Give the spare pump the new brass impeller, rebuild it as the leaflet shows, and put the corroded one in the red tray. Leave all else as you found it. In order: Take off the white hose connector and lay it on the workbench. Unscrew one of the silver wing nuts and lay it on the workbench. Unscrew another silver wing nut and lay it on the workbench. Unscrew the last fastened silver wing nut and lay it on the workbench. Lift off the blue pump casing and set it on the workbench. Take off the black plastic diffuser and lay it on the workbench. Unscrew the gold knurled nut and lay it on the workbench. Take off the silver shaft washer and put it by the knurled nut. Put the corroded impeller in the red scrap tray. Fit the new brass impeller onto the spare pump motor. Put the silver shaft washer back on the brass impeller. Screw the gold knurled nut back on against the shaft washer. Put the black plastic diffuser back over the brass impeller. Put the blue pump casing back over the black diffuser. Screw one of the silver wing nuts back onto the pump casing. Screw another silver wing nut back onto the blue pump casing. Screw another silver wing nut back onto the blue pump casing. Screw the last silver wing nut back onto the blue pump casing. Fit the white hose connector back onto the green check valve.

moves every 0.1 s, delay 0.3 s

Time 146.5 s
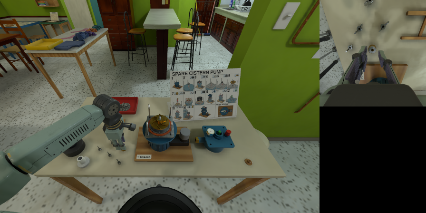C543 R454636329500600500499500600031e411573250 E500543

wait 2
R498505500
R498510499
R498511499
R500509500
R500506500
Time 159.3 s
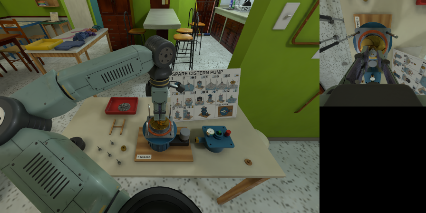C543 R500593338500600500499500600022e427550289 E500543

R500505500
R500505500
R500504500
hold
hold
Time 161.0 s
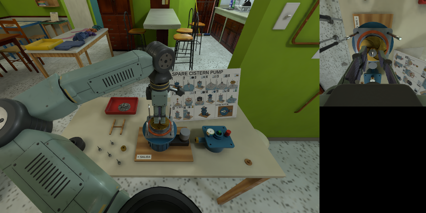C543 R500593338500600500499500600030e427549288 E500543

R451490491e480507464
R439503489e477506449
R439512488e481504445
R441522489e484507447
R445533490e488509451
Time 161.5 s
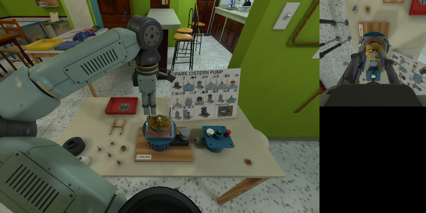C543 R485581335501600500499500600035e421548273 E500543

R458544492500500501504e490517464
R470554494e490528477
R484560497e492531489
R494565498500500500497
R499564499
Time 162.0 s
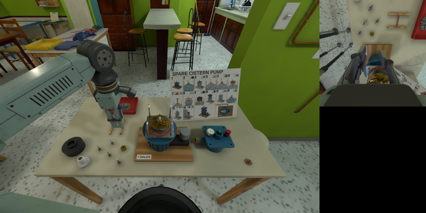C543 R457598330500600500499500600039e414557251 E500543

R500561500
R501546500
R501531500
R501515500
hold
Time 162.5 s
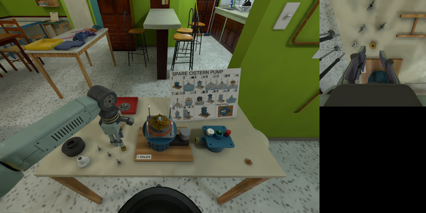C543 R454631329501600500500500600036e411573249 E500543

hold
hold
hold
R499506500
R499513500
R500515501
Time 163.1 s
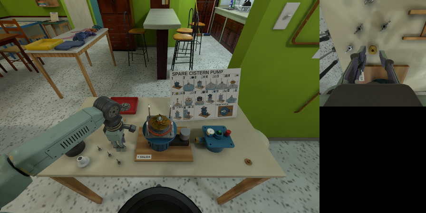C543 R454637329500600500499500600037e411575249 E500543

R500514501
R500508500
hold
hold
R500500500500500500478
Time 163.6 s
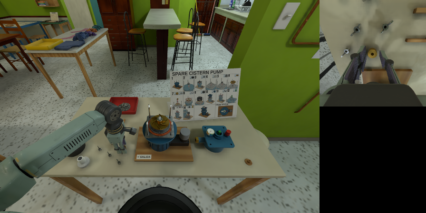C543 R454643329500600500499500600036e411578250 E500543

hold
hold
hold
hold
hold
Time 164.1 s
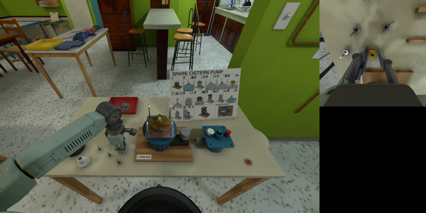C543 R454643329500600500499500600025e411578249 E500543

hold
hold
hold
hold
R500489500
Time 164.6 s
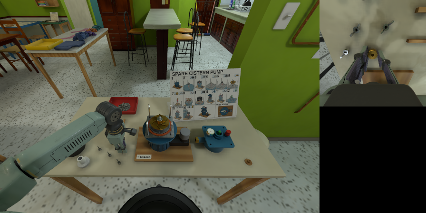C543 R454643329500600500499500600025e411578250 E500543

R500476500
R500458500
R500444500
R501437500
R502436500
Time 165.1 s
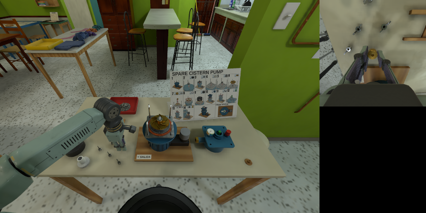C543 R454633329500600500499500600024e411572249 E500543

R504434501
R506436502
R510440502
R515449503
R524468505
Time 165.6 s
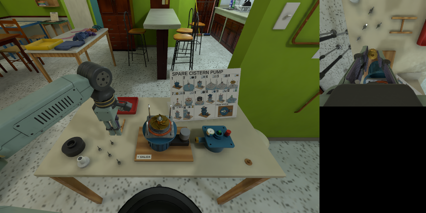C543 R456598329500600501499499600024e414555250 E500543

R535487507
R549497510
R559500511
R563500512e519486546
R559500511e519497550
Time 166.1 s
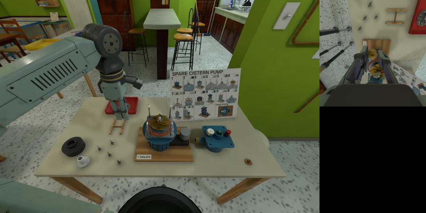C543 R472584333500600500499500600024e420544262 E500543

R547502509e517500541
R530505506e512499524
R514511502
R505517500
R500513500
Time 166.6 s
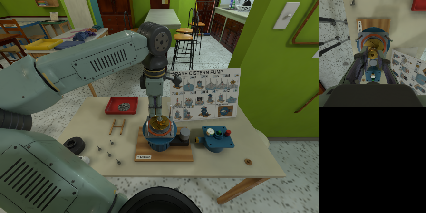C543 R499585338500600500499500600024e429539283 E500543

hold
hold
hold
hold
R500501501
R500503501
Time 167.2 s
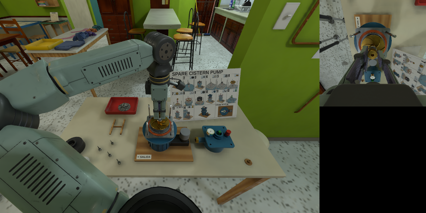C543 R500590338501600500499500600024e428541284 E500543

R500504501
R500504500
R500505500
R500505500
R500505500
R500504500
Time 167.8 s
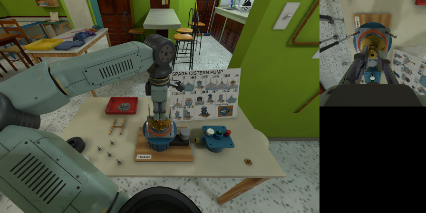C543 R500592338500600500499500600024e428542285 E500543

R500504500
R500504500
R500504500
R500500500
hold
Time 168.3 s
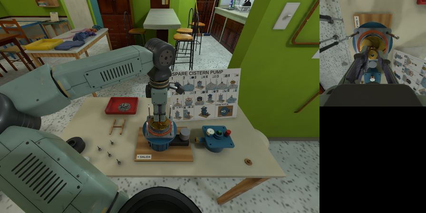C543 R500594338500600500499500600024e428543285 E500543

hold
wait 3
R500499500500519500500
R501500500500535500514
R501500500500526500506
R500500500
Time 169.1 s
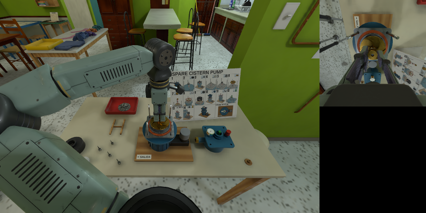C543 R500594338500600500503500600024e427545286 E500543

hold
R501500500500500500500
R510500499
R516500499
R505500503
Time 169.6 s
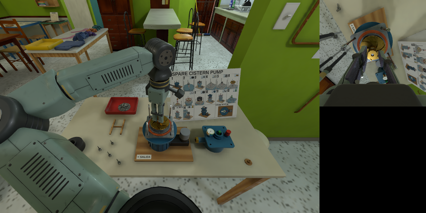C543 R500594338500600500533500594031e427548288 E500543

R489500508
R480500511
R480500510
R487500501
R496500491
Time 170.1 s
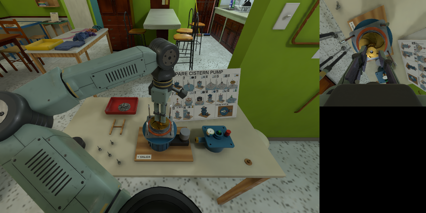C543 R500594339500600499533501594031e427549288 E500543

R512500486
R524499488
R525500494
R514500504
R498500510
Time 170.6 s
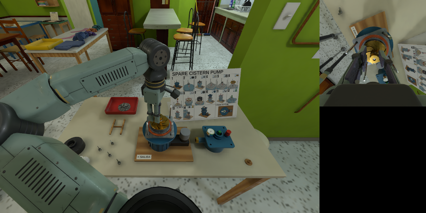C543 R500594337501600501533499594032e427548287 E500543

R485500510
R479500511
R479500510
R486500501
R496500491
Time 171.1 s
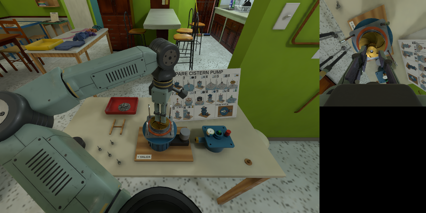C543 R501594339500600499533501594031e427549289 E500543

R513500486
R525500488
R524500494
R514500504e510493512
R497500510
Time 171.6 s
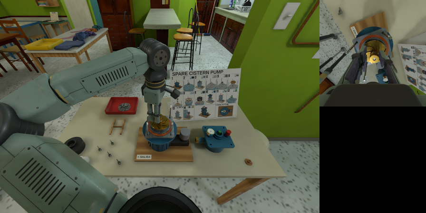C543 R500594337500600501533499594032e427548287 E500543

R485501510
R479500511
R479500510
R487500501
R497500491
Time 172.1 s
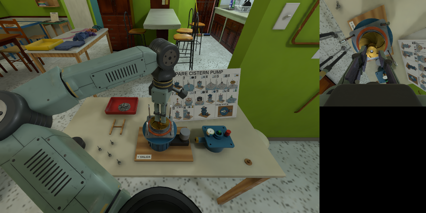C543 R501594339500600499533501594031e427548288 E500543

R512500486
R524500488
R525500494
R514500504
R498500510
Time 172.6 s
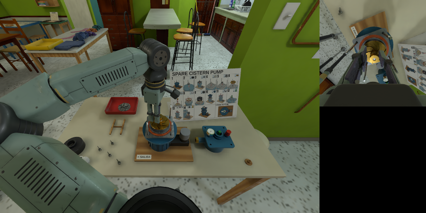C543 R500594337501600501533499594032e427547287 E500543

R485501510
R479501511
R479500510
R487500501
R497500491
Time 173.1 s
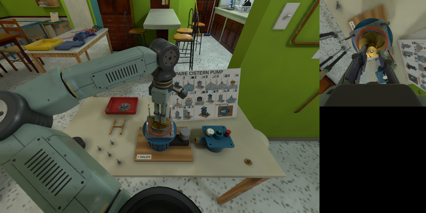C543 R501594339500600499533501594031e427548288 E500543

R512500486
R524500488
R525500494
R515500503
R498500510
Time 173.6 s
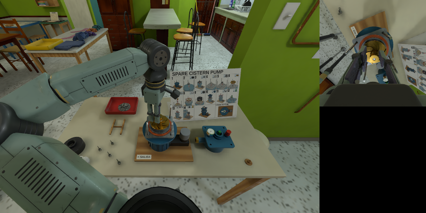C543 R500594337501600501533499594032e427548287 E500543

R485500510
R478500512
R479500510
R487500501
R497500491
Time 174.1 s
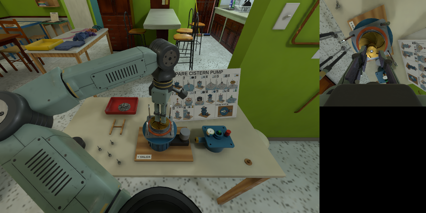C543 R501594339500600499533501594031e427549288 E500543

R512500486
R524500488
R525500494
R514500504e510493512
R498500510
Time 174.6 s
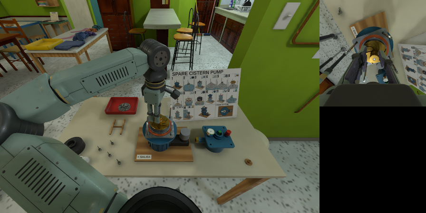C543 R500594337500600501533499594032e427548287 E500543

R485500510
R479500511
R479500511
R487500508
R495500506
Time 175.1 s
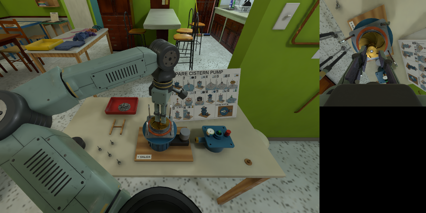C543 R501594339500600499533501594031e427548288 E500543

hold
hold
R500500496
R503500488
R514500485
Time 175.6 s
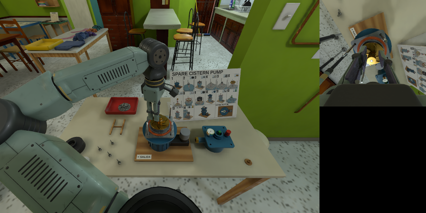C543 R496594341500600499534501594032e426549287 E500543

R524500488
R524500495
R514500504
R498500510
R485500510
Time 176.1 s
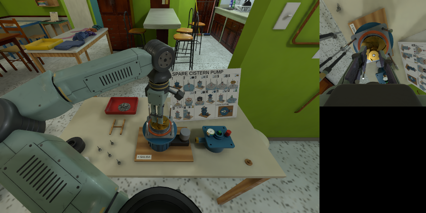C543 R503594336500600501533499594031e428547288 E500543

R479500511
R479500510
R486500501
R497500491
R512500486
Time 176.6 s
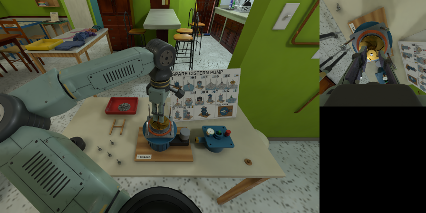C543 R498594340500600499533501594032e426549287 E500543

R524500488
R524500494
R514500504
R498500510
R485501510
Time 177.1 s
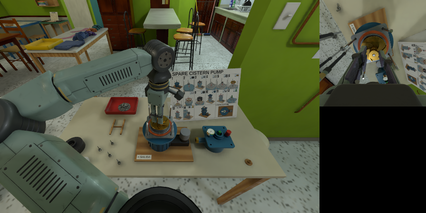C543 R503594336500600501533499594031e428547288 E500543

R478500511
R478500510
R486500501
R497500491
R513500486
